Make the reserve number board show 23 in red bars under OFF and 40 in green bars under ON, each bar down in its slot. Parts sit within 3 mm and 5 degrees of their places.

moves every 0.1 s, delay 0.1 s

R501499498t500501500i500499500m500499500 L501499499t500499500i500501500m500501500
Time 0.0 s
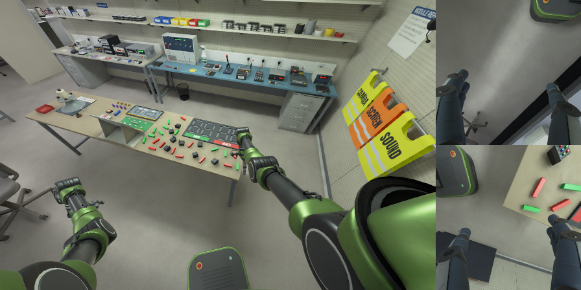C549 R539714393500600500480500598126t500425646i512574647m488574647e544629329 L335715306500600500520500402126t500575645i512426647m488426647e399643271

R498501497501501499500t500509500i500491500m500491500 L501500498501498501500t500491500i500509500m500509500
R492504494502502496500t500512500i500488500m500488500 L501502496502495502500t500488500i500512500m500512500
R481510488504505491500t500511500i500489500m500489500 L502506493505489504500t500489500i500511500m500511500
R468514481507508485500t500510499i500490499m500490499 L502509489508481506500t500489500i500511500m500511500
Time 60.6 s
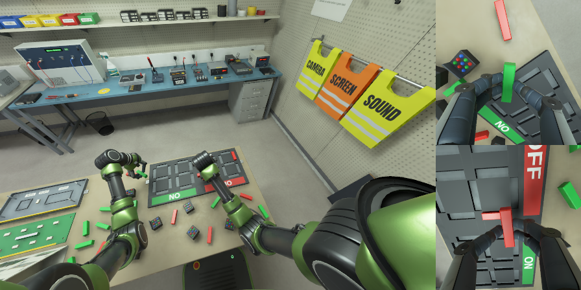C549 R478691362500600499529499404013t500484645i512514646m488515646e535658280 L390691361499600500551500586013t500515645i512484646m488484646e423652272

R515508541501502500500 L572501531501538499500
R514513537 L569505529500537499500
R512517531501502500500 L563509526500536500500
R508517520t500511496i500491497 L551514521500530500500
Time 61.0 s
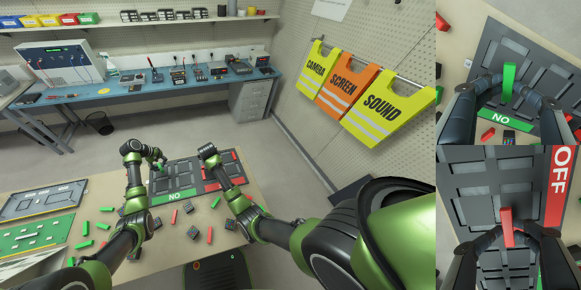C549 R482694374500600499527499404013t500484645i512514646m488515646e533655288 L412692371500600500581500559013t500515645i512484646m488484646e428649281

R504514511 L538518515501523499500
R502509503 L523517508501513499500
L512514503
L504508501
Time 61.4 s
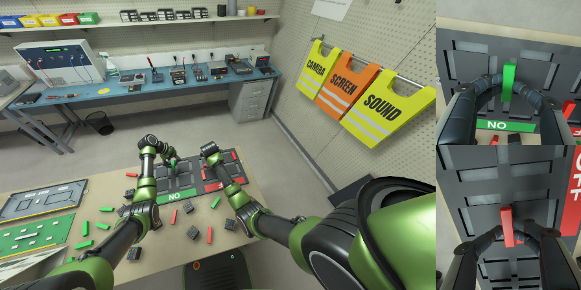C549 R484700382500600499526500403013t500484645i512514646m488515646e533654290 L429698378500600500596500527013t500515645i512484646m488484646e431645289

hold
hold
L500499499500500500500
hold
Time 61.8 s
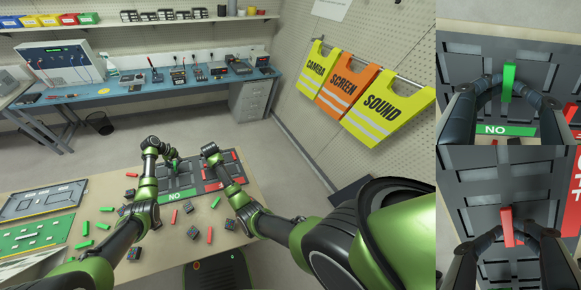C549 R484700382500600500526500403013t500484645i512514646m488515646e533654290 L430700379500600500597500526013t500515645i512484646m488484646e432644289

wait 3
R500499499 L500499499
hold
hold
R500505498 L500506499500500501500
R499512497500501500500 L500513499499500502500
R500517497 L501517499
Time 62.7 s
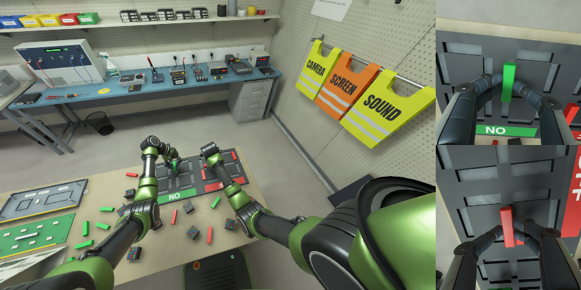C549 R484701382500600500526500403013t500484645i512514646m488515646e533654290 L430701379500600500597500526013t500515645i512484646m488484646e432644289

R500516498t500508497i500493497m500493497 L501516499t500493497i500507497m500508497
R501511499t500503499i500498499m500498499 L501511499t500497499i500502499m500503499
R500506499t500499500i500501500m500501500 L501507499t500501500i500499500m500499500
R500503499t500498500i500502500m500502500 Lt500502500i500497500m500497500
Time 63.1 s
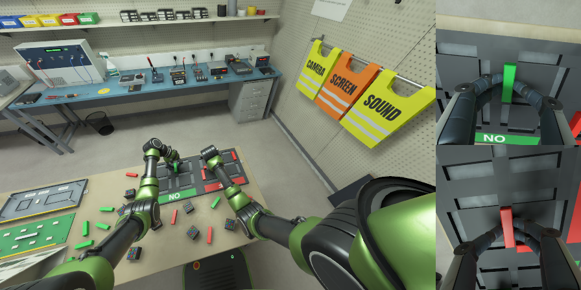C549 R484706381500600500525500403014t500484645i512515646m488515646e533655290 L430706379499600499597502526014t500516645i512484646m488484646e432644290

R500500499t500497500i500503500m500503500 L500499499t500503500i500496500m500496500
R500493499t500496500i500504500m500504500 L500492499t500504500i500496500m500496500
R502485498500501500500t500494500i500506500m500506500 L498484497t500506500i500495500m500495500
R507474493500503500500 L490473491500496500500t500505500
